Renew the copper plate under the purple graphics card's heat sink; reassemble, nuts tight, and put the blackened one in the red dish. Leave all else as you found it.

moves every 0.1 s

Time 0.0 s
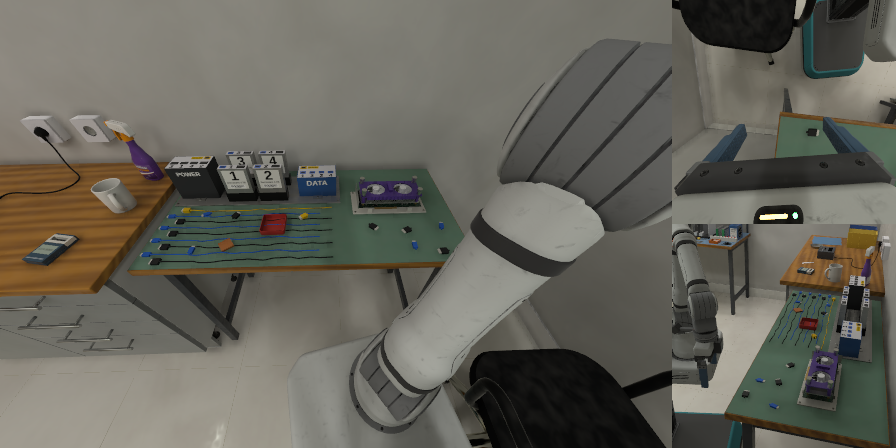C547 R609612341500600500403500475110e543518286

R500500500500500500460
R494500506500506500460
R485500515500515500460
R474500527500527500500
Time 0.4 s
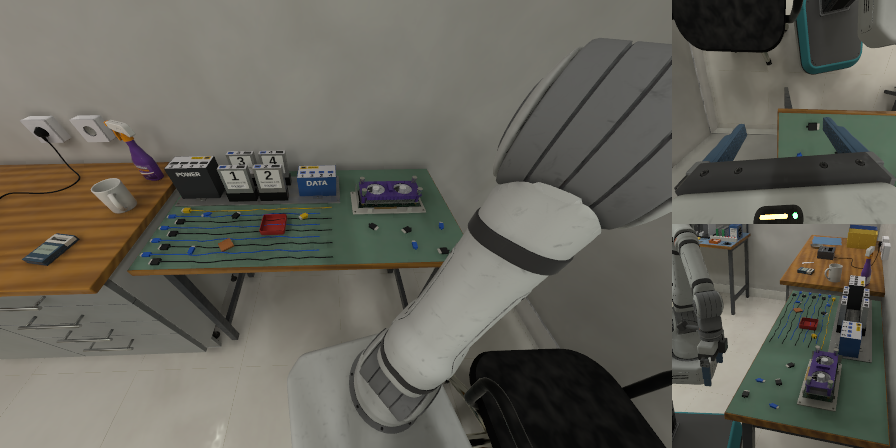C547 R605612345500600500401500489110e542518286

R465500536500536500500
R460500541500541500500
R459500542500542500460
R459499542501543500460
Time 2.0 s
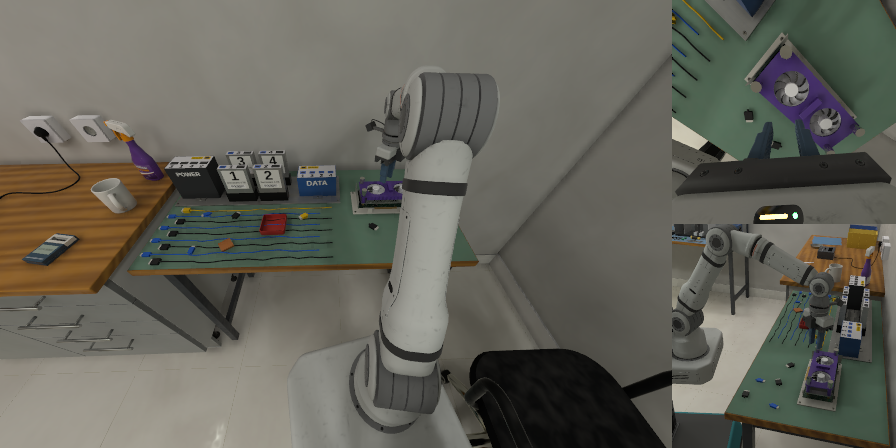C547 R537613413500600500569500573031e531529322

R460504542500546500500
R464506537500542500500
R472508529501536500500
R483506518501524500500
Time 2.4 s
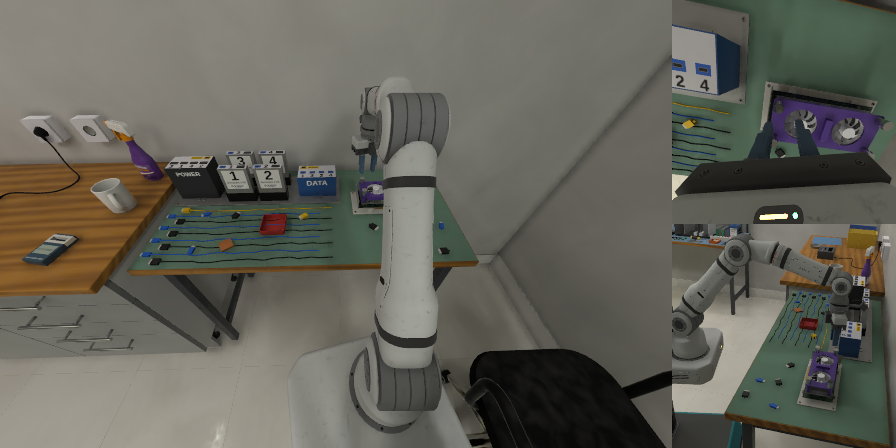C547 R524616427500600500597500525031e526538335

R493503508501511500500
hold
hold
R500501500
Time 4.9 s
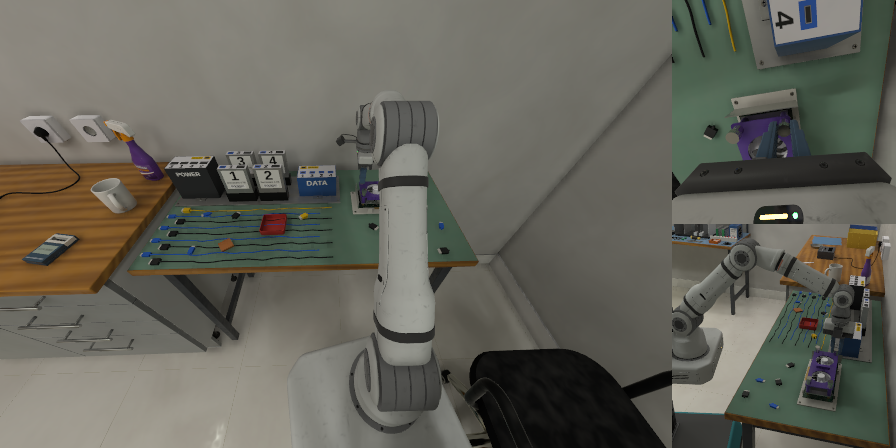C547 R522628429499600501493499600017e525542340

R500500499500443499500
R500500499500442499500
R500500499500442500500
R500500499500443500500
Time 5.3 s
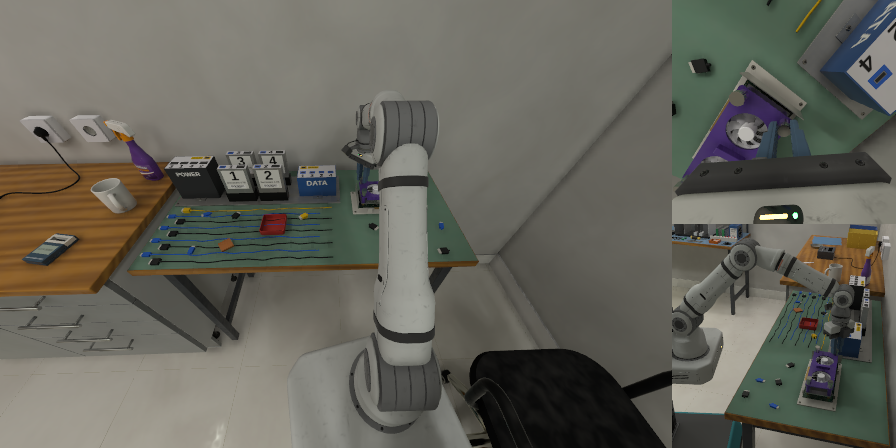C547 R522628429500600501422499563017e525542340

R500500499500443500500
R500500499500442500500
R500500499500442500500
R500500499500443500500
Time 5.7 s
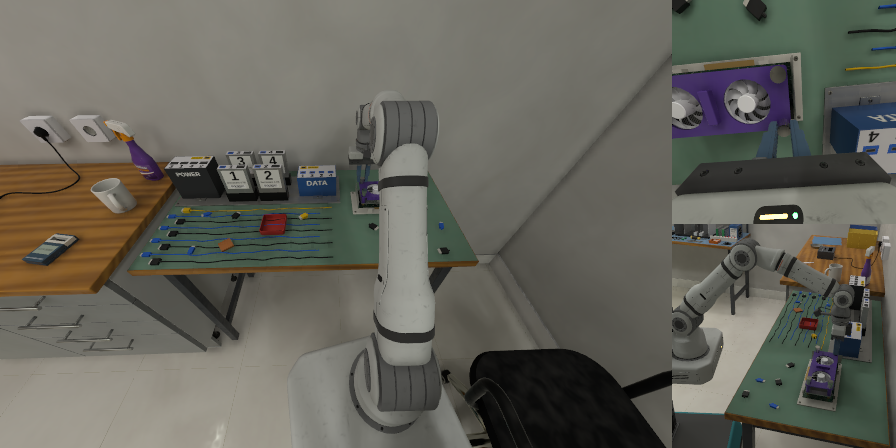C547 R522628429500600501401500487017e525542340

R500500499500443500500
R500500499500443500500
R500500499500442499500
R500500499501442499500
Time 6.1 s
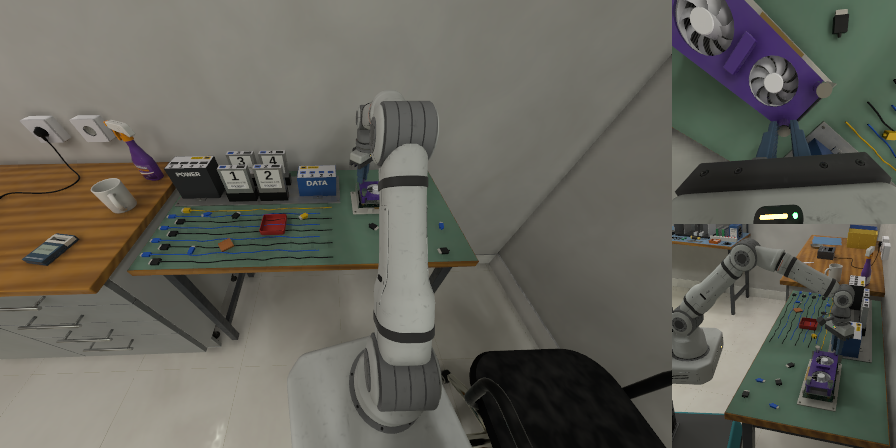C547 R522628429500600500442500419017e525542340

R500500499501443500500
R500500499500443500500
R500500499500442500500
R500500500500442499500
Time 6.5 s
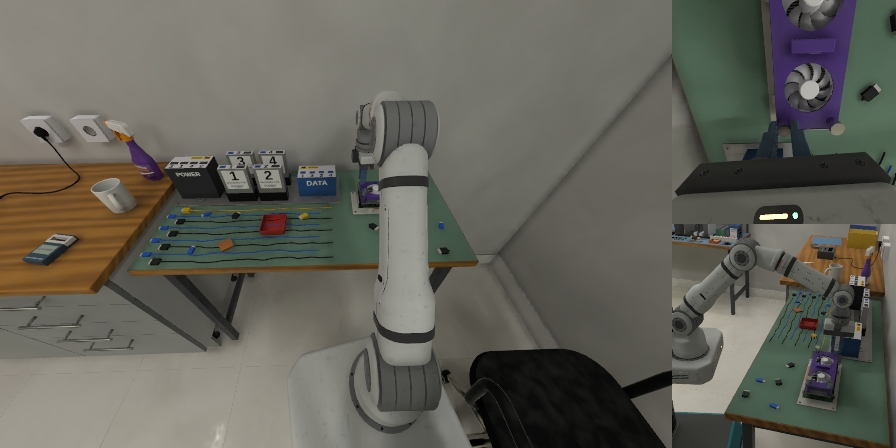C547 R522628429499600501520501402017e525542340

R500500500500443499500
R500500500500443500500
R500500500500444500500
R500500500500449500500
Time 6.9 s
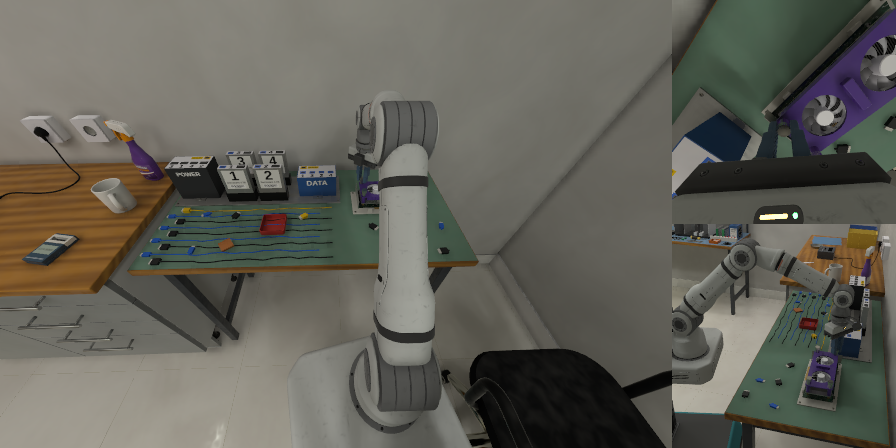C547 R522628429500600501584501446017e525542340

R500500500500457500500
R500500500500474500500
R500500500500490500500
R500500500500498500500
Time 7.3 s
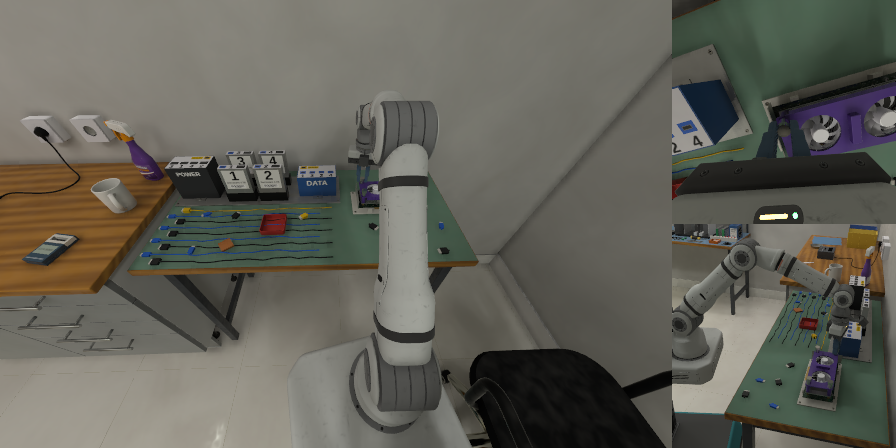C547 R522628429500600501599501484017e525542340

hold
hold
R500500500500501500510
R500500500500505500509
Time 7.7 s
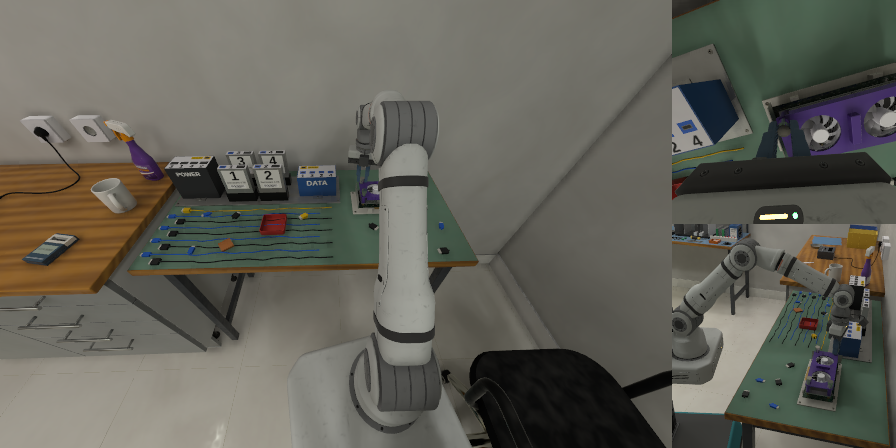C547 R522628429500600501599501484021e525542340

R500500500500518500500
R500500500500531500500
R500499500500544500500
R500499500500551500500
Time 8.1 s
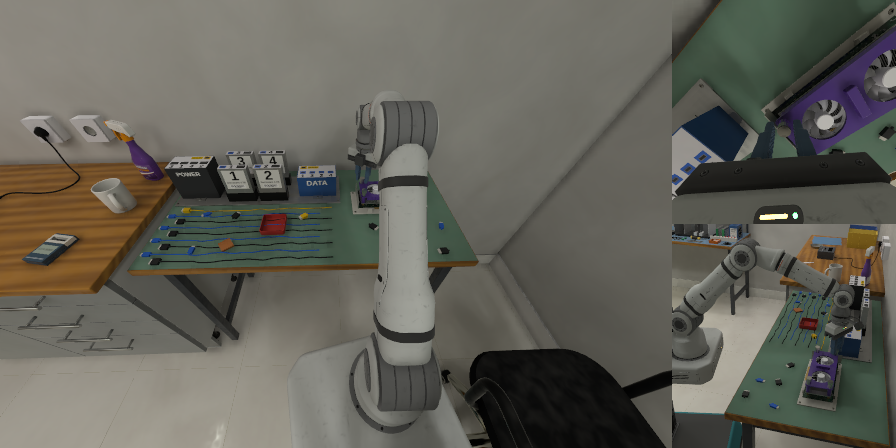C547 R522628429500600501579501439026e525542340

R500499499500554500500
R500500499500555500500
R500500500500555500500
R500500500500555500500
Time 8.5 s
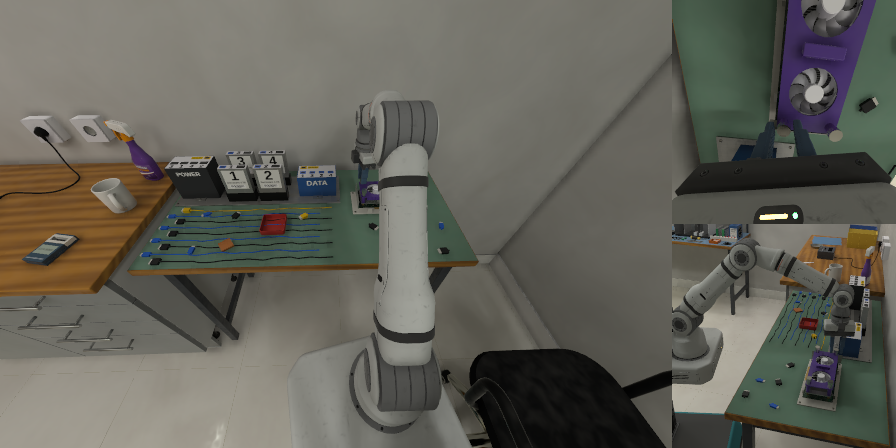C547 R522628429500600501514501401026e525542340

R500500500500555500500
R500500500500555500500
R500500500500555501500
R500500500500555501500
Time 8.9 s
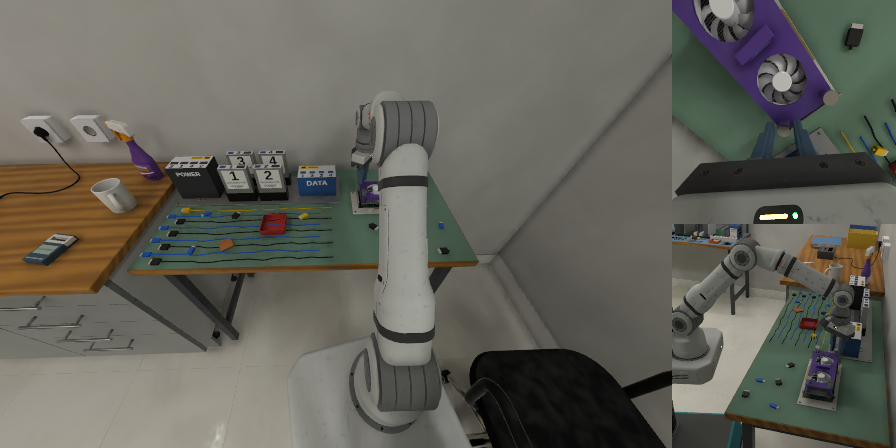C547 R522628429500600501440500420026e525542340

R500499499500555500500
R500499500500555500500
R500500500500555500500
R500500500500555501500
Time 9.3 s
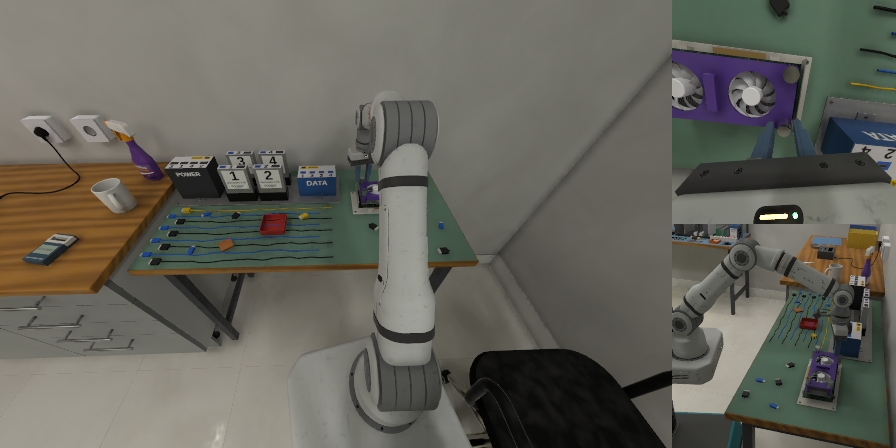C547 R522628429500600501401500486026e525542340

R500500499500555501500
R500499500500555500500
R500499500500555500500
R500500500500554500500
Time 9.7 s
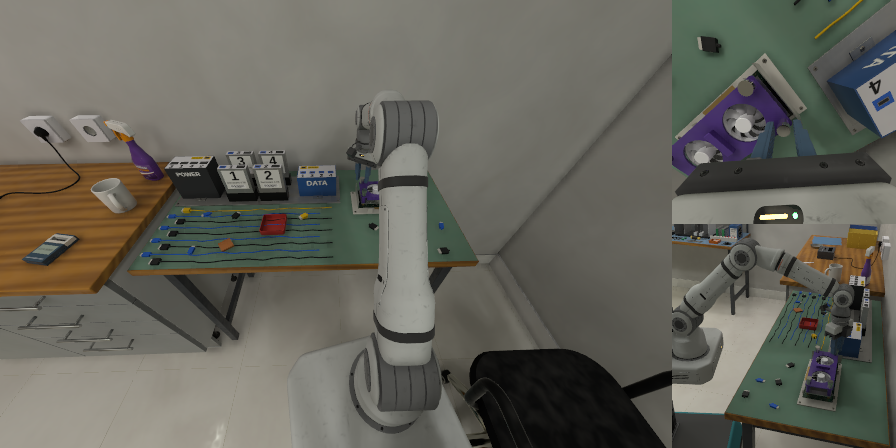C547 R522628429500600501420499560026e525542340

R500500499500555501500
R500500500500555501500
R500500500500555500500
R500500500500555500500
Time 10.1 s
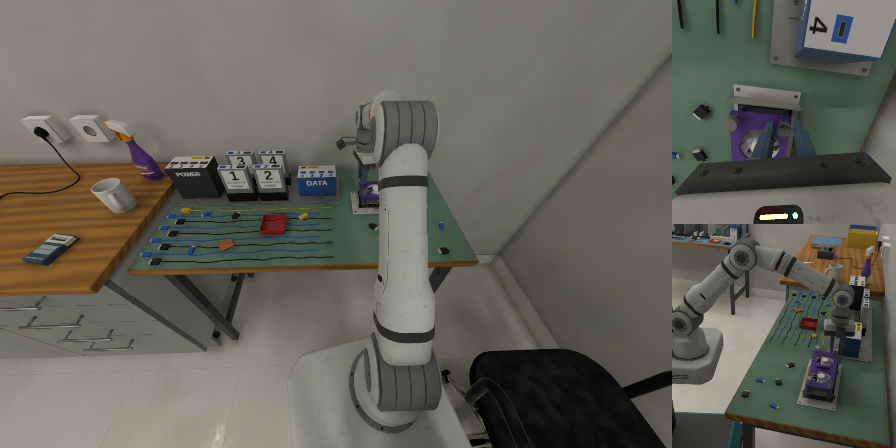C547 R522628429500600501485499599026e525542340

R500500500500555500500
R500500500500554501500
R500500500500549500500
R500499500500540500500
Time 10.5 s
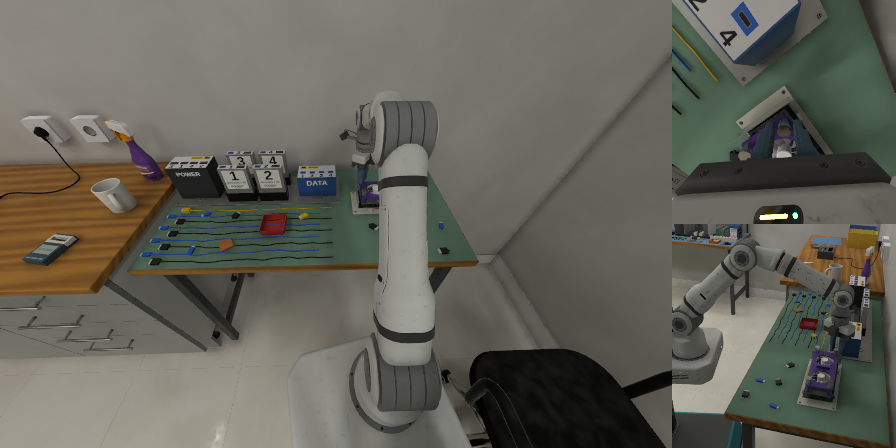C547 R522628429500600501555500584026e525542340

R500499500500524500500
hold
hold
hold
R500500499500499500474
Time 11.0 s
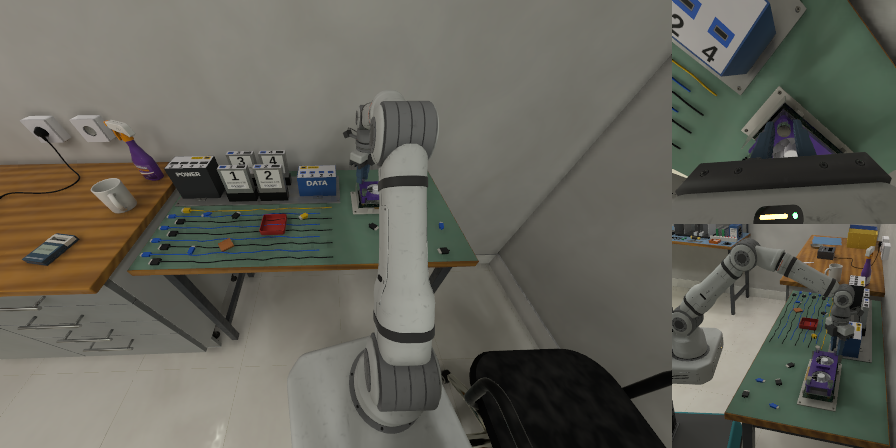C547 R522628429500600501566500575026e525542340

R500500499500496500500
R500500500500483500500
R500500500500468500500
R500499500500456500500
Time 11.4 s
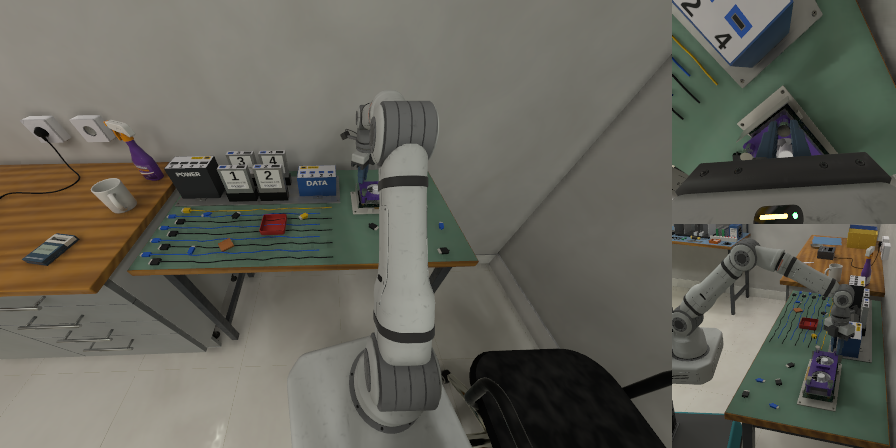C547 R522628429500600501547500588017e525542340

R500499500500449500500
R500499500500446500500
R500499500500445500500
R500499500500445500500
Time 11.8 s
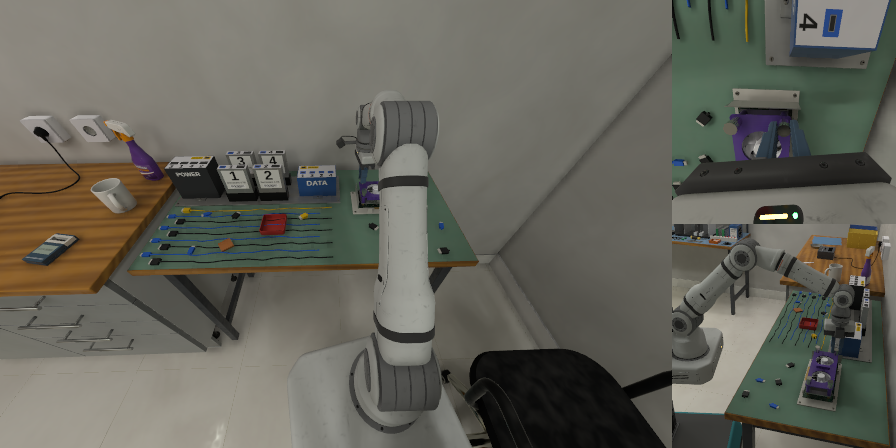C547 R522628429500600500474499597017e525542340

R500499500500445500500
R500499500500445500500
R500499500501445500500
R500499500501445500500
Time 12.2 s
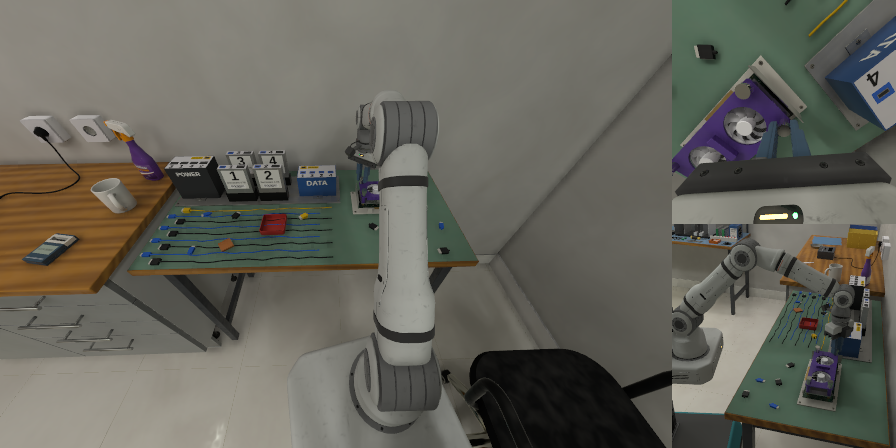C547 R522628429499600500414499550017e525542340

R500499500500445500500
R500499500500445499500
R500499500500445499500
R500499500500445500500
